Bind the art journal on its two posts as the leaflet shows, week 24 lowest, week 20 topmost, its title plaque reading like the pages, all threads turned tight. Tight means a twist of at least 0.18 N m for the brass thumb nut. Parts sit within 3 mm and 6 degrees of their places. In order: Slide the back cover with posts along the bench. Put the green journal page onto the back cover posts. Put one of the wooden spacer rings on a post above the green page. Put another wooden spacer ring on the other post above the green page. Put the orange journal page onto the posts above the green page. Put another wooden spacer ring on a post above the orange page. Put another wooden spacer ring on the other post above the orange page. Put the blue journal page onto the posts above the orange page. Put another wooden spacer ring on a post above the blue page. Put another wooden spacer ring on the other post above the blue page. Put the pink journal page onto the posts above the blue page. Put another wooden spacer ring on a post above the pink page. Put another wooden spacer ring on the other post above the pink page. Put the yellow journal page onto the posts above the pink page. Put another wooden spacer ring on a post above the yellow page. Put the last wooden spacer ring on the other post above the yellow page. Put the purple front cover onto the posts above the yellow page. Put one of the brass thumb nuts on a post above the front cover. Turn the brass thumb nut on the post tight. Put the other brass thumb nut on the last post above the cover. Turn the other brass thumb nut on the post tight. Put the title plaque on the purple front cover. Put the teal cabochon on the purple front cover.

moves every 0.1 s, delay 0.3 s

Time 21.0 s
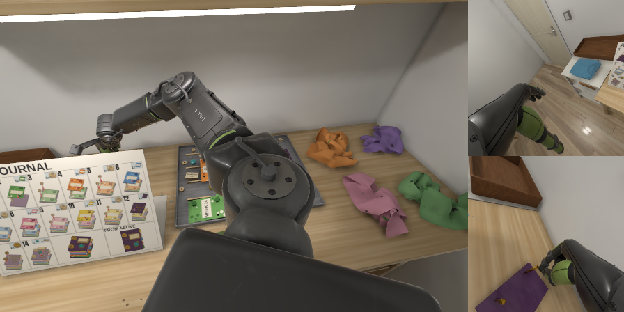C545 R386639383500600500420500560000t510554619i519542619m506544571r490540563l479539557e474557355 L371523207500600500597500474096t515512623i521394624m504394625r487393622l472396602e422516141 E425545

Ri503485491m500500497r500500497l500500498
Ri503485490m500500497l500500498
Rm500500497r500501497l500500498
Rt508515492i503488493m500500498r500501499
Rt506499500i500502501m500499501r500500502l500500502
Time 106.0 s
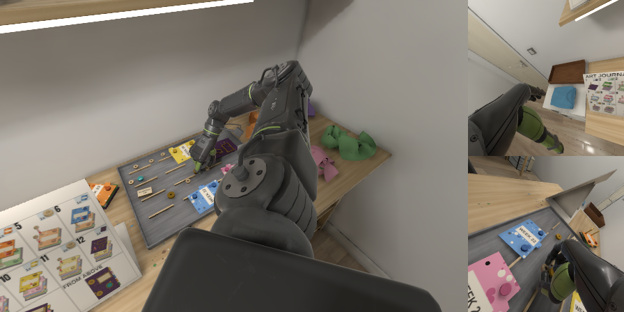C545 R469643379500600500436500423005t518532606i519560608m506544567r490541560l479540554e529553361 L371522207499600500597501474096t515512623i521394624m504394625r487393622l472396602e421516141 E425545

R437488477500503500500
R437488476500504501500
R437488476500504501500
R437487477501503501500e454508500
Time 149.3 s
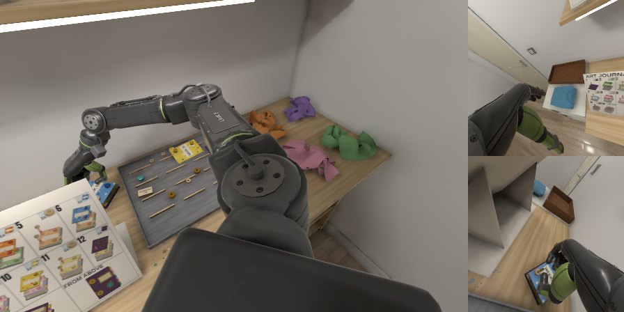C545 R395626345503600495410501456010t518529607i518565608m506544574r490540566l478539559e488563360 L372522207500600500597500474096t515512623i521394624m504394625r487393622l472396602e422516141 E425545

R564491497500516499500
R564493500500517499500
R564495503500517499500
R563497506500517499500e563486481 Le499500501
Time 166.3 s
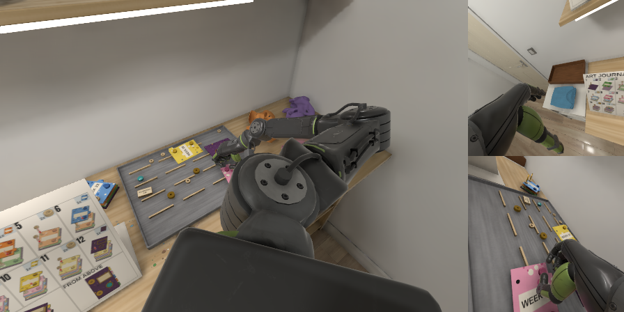C545 R491648384492600496403493525011t518528606i518566608m506544574r490541566l479539559e566567337 L371522207499600500597501474096t515512623i521394624m504394625r487393622l472396602e421516142 E425545

hold
hold
R500499499t500505500i500495500
hold
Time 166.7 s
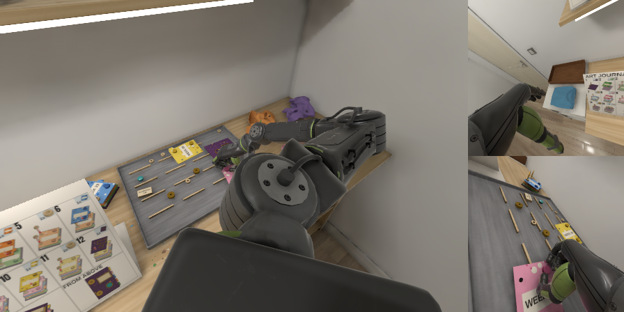C545 R491651384492600496403493525011t518528606i518566608m506544574r490541566l479539559e566568337 L371522207499600500597501474096t515512623i521394624m504394625r487393622l472396602e421516141 E425545

Ri500495500
Rt500501500
Rt500499499i500498499m500500499r500500499
Rm500500497r500500497l500500498
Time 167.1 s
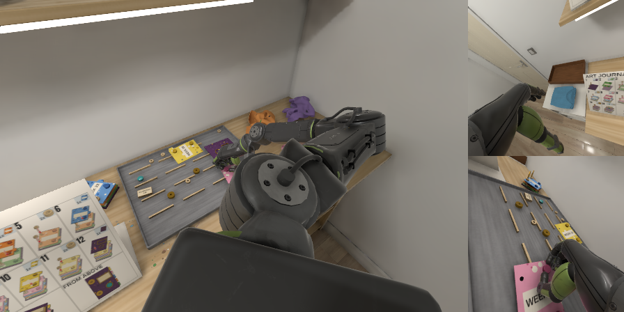C545 R491651384492600496403493525006t518532606i518562608m506544574r490541566l479539559e566568337 L371522207499600500597501474096t515512623i521394624m504394625r487393622l472396602e421516141 E425545

Rt500501499i500497499
Rm500500497r500500497l500500497
Rm500500497r500501498
Rt500502500r500501498l501501498
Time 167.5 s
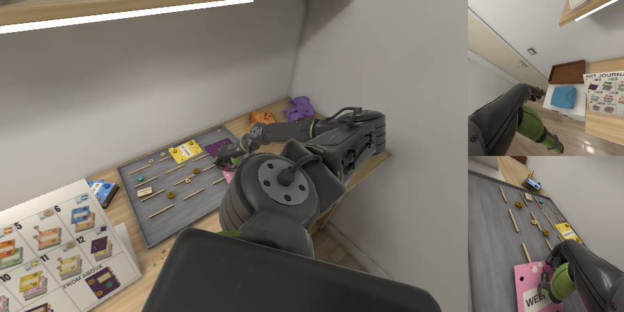C545 R491651384492600496403493525007t518531606i518561608m507544572r490540564l478539558e566568337 L371522207499600500597501474096t515512623i521394624m504394625r487393622l472396602e421516142 E425545

hold
Ri500497499
Rt500502499
R500498499t500503498i501496498
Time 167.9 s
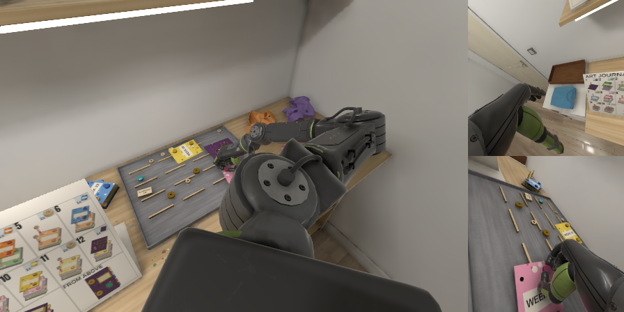C545 R491651384492600496403493525005t518532606i518561608m507544569r490541561l479540555e566568337 L371522207499600500597501474096t515512623i521394624m504394625r487393622l472396602e421516142 E425545

R500492499t500506497i501494497m500500499r500500499l500500499
R500484500t501509496i502490495m500500497r500501497l500500498
R500478499t501508497i502492496
R498476499t500505498i501494497m500500497r500501497l500501498
R488477497500501499500t500504498i500496498m500501498r500501498l500501498
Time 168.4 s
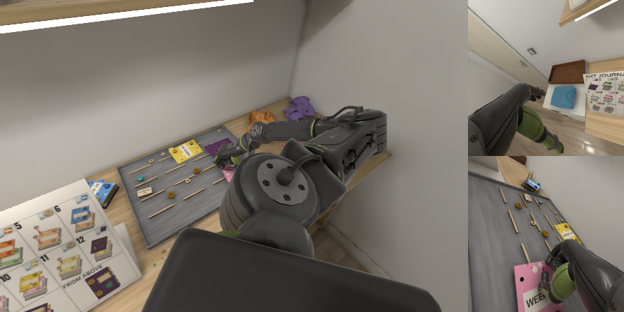C545 R491648384492600496403493525005t518532606i518561608m507544567r490541560l479540554e566566337 L371522207499600500597501474096t515512623i521394624m504394625r487393622l472396602e421516141 E425545

R476480497500503499500m500501498
R460484495500505499500
R449488494500507498500
R445492492500507498500
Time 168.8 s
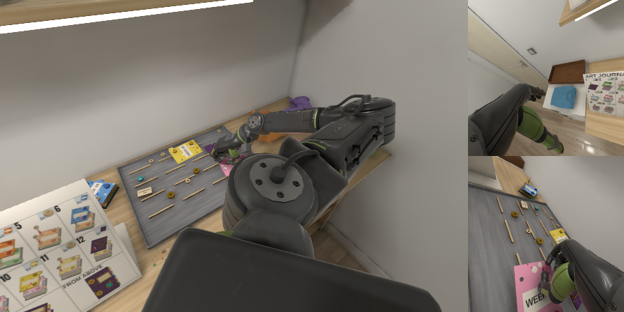C545 R486639384493600496404494527006t518532607i518561608m507545564r490543557l478541552e565559340 L371522207499600500597501474096t515512623i521394624m504394625r487393622l472396602e421516142 E425545

R447494490499507499500i501495498e462490526
R449494490499507500500e470507519
R444491492500508500500e466515520
R437490492501509499500
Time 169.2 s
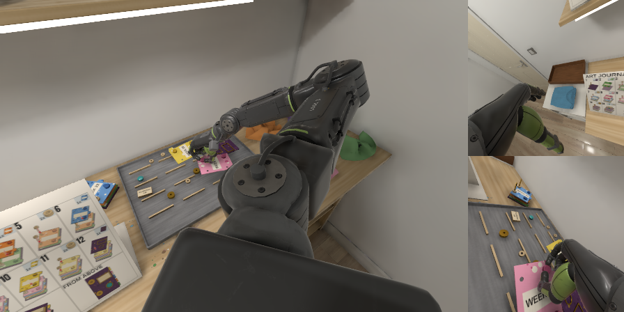C545 R464636380495600496407497536006t518532606i518561608m507545564r490543557l478541552e550548352 L371522207499600500597501474096t515512623i521394624m504394625r487393622l472396602e421516141 E425545

R433491492501510498500
R432491492500510498500t500505497i501494497r499500499
R433492491500510499500t500506497i501493497m500500499
R434493491501510499500t501507496i502492496
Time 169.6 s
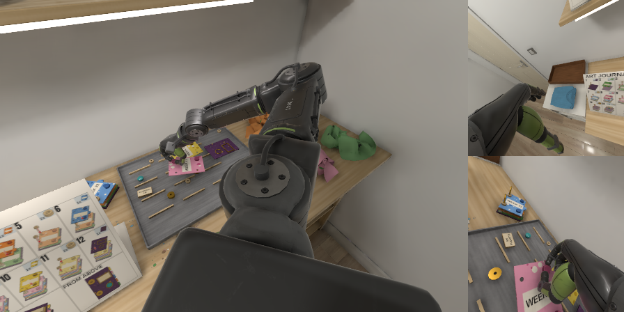C545 R437633377496600496412498547006t518532606i518561608m507545564r490543557l478541552e531554360 L371522207499600500597501474096t515512623i521394624m504394625r487393622l472396602e421516141 E425545

R434495490501510499500t501508496e430505500
R434497490501509499500t501509496i502491495l500500499e427505493
R436498491501509499500e431505487
R441501492501509499500t501510496i501490495e436507481
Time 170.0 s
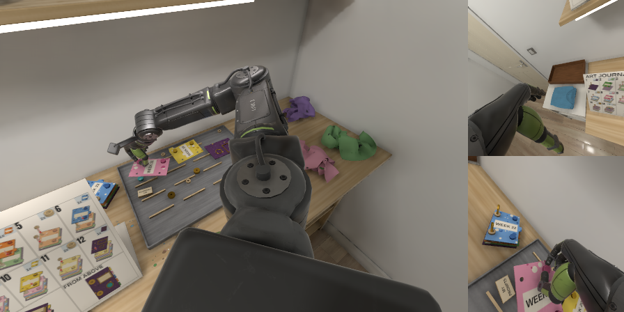C545 R409631373498600497420501559005t518532606i519560608m507545563r489543556l478541551e503557363 L371522207499600500597501474096t515512623i521394624m504394625r487393622l472396602e421516141 E425545

R451502493501507499500t501510495e446508479
R463503494500505499500e456506479
R478505497500504499500
R489502499
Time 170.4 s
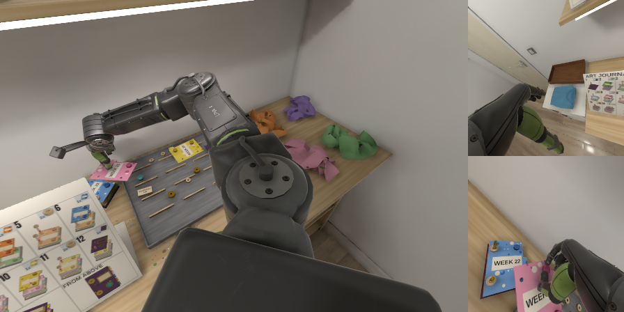C545 R383631369500600497427502569005t518532607i519560608m507545563r489543556l478541551e476559356 L371522207499600500597501474096t515512623i521394624m504394625r487393622l472396602e422516141 E425545

R497502500t500509496i501491496
R500499500501500501500t500506497i500494497
Rt500505498i500495498
Rl501500501
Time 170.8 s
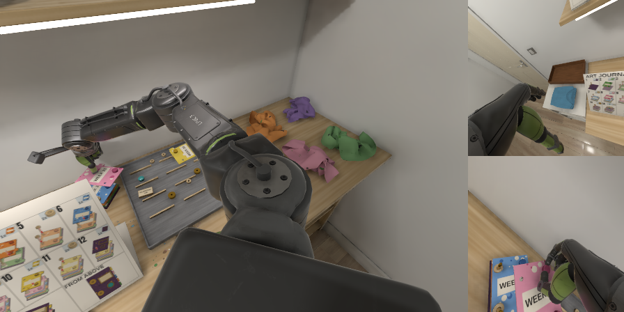C545 R377634368501600497430503571005t518532607i519560608m507545563r489543556l478541551e468562352 L372523207499600500597501474096t515512623i521394624m504394625r487393622l472396602e422516141 E425545

Ri501495497m500500501
hold
R502498500
hold
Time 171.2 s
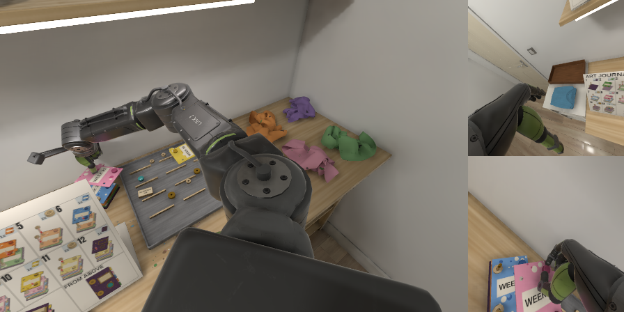C545 R376634368500600498430502571005t518532607i518560609m507545563r489543556l478541551e468562352 L372523207499600500597501474096t515512623i521394624m504394625r487393622l472396602e422516141 E425545

hold
hold
hold
hold
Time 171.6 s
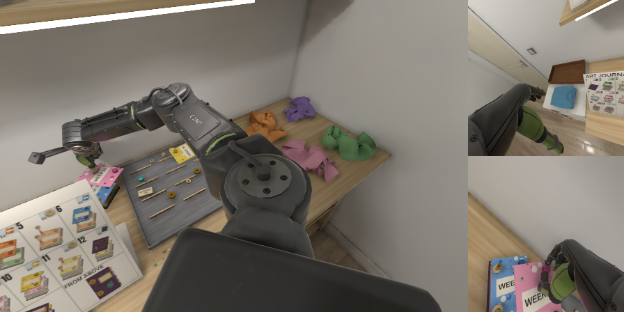C545 R377634369500600498430502571006t518532607i518560608m507545564r489543556l478541551e469561352 L372523207499600500597501474096t515512623i521394624m504394625r487393622l472396602e422516141 E425545

R501499499
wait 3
R497499496501500498500
R492500493503499497500
R488501490503499497500
R487502489503499497500
R486502488
